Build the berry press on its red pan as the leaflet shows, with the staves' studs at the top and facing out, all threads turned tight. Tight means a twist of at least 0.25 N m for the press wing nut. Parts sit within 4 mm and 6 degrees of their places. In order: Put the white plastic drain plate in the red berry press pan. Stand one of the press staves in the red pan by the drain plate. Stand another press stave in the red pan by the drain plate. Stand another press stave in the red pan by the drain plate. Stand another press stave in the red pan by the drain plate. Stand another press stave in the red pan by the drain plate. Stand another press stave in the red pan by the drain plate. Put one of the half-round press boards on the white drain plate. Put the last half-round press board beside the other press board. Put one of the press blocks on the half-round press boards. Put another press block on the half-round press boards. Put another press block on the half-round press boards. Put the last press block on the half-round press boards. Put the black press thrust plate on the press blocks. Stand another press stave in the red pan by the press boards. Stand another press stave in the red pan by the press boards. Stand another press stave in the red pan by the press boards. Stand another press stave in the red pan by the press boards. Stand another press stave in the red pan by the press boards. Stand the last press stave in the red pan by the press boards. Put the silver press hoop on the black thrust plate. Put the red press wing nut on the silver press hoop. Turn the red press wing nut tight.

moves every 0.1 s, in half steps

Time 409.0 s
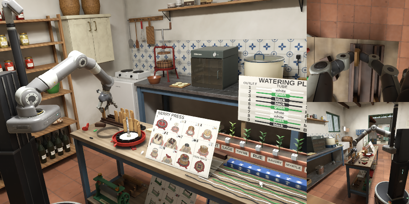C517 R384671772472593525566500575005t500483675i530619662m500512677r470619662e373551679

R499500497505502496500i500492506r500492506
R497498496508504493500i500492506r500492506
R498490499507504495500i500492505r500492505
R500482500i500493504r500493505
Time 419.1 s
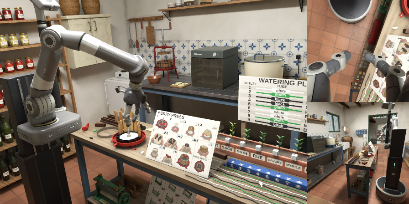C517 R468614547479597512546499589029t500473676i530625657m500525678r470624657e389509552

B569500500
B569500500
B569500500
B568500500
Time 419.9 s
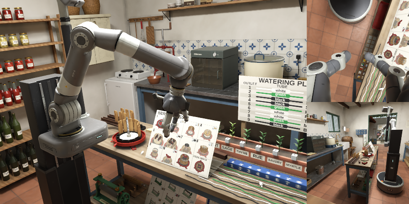C517 R510614512479597512546499589029t500473676i530625657m500525678r470624657e433509514

B547500500
B541500500
B534500500
B526500500
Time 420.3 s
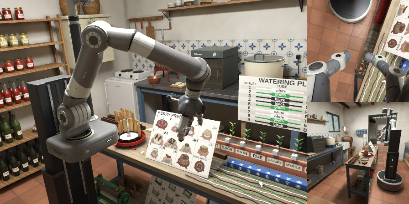C517 R525614498479597512546499589029t500473676i530625657m500525678r470624657e448509502

B518500500
B510500500
B503500501
B500500506
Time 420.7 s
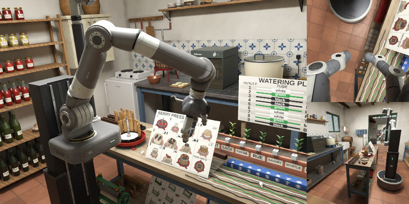C517 R528614496479597512546499589029t500473676i530625657m500525678r470624657e452509499

B499500513
B500500521
B500500529
B500500536
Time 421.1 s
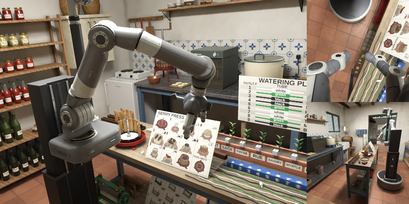C517 R530614506478597510539499592029t500473676i530625657m500525678r470624657e453509502

R500498502 B500500543
B500500550
R500500502 B500500556
B500500561
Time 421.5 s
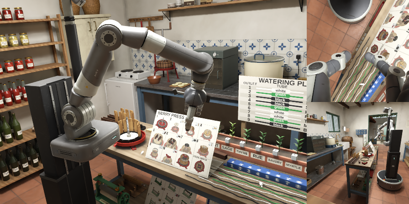C517 R533614528477597506524499597029t500473676i530625657m500525678r470624657e458509511

B500500566
B500500570
B500500573
R499500502 B500500576
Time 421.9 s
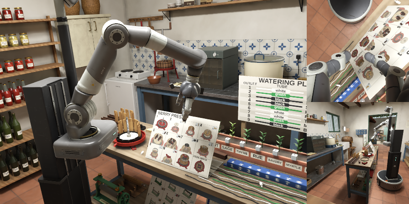C517 R531614555476597502505499600029t500473676i530625657m500525678r470624657e461509525

B500500579
B500500581
B500500581
B500500581
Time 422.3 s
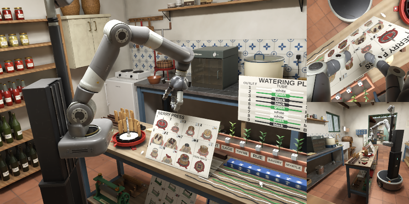C517 R522614588476597496480499598029t500473676i530625657m500525678r470624657e461509541

B500500581
B500500579
B500500576
B500500573
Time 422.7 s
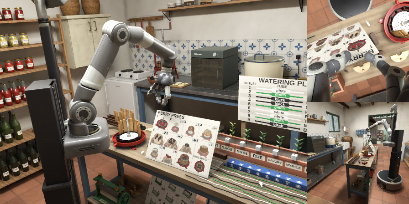C517 R505614617478597490457499590029t500473676i530625657m500525678r470624657e457509557

B500500570
B500500566
B500500561
B500500555
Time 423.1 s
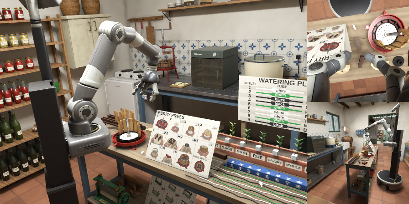C517 R486614637481597486439499579029t500473676i530625657m500525678r470624657e451509569

R502500499 B500500549
B500500542
B500500535
R501498497 B500500528
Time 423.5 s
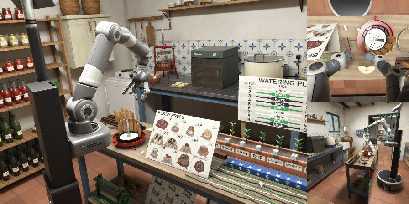C517 R470614649483597483428500570029t500473676i530625657m500525678r470624657e446509576

B500500521
R502500499 B500500514
R504500499
hold
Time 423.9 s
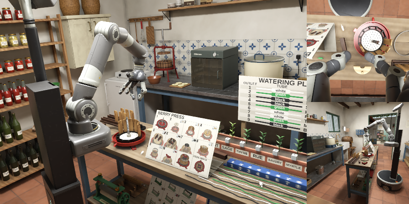C517 R466614651484597483426499567029t500473676i530625657m500525678r470624657e444509578

hold
hold
hold
R521512500501518497500
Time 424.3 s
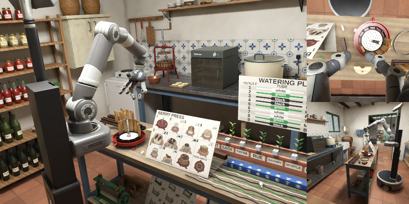C517 R467614651483597483427499569029t500473676i530625657m500525678r470624657e444509578

R546526498504538494500
R570540496508558491500
R587548497507574489500
R594552497506582486500
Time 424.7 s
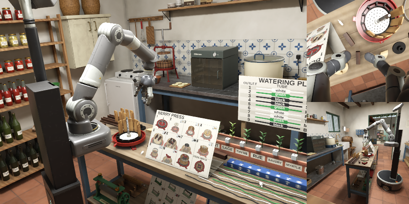C517 R481622651484599493461500592029t500473676i530625657m500525678r470624657e448511578

R596554498505584484500
R594554499503584482500
R596556498501584483500
R597556500497584484500
